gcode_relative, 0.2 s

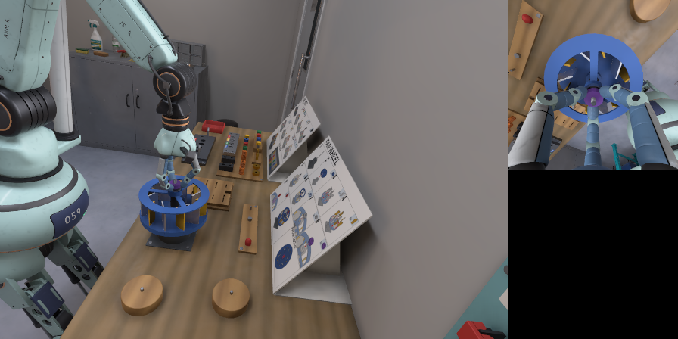R 386 -14 173, 1 -1 -100, -98 -18 -1, 23, tips 0 -19 146, 17 10 146, -18 10 146. Base. Camera 607 -606 569, -4 88 -47, 98 12 14

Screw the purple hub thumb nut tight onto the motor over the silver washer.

G91 G1 X0.7 Y-0.4 Z-3.2 A0.0 B0.0 C0.0 S8.0
M100 (index) -0.4 1.1 0.2
M100 (middle) 0.7 0.0 -1.0
